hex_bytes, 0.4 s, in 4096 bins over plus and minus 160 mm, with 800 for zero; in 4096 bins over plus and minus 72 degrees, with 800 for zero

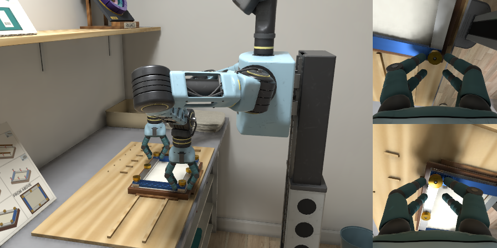R -121 514 1299, 0 100 0, 100 0 2, 31, tips 19 -24 131, 19 24 131, -19 23 131, -19 -23 131. L -13 514 1041, 0 100 0, 100 0 -2, 32, tips 19 24 131, 19 -24 131, -19 -24 131, -19 24 131. Base. Camera 1403, 0 29 96, 100 0 0

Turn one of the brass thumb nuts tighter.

8018137FF7F4801792CDE80080F7FE80081E7FD8007BE802800850800800800800800800800B6B800800800800800800800800800800800800800800800
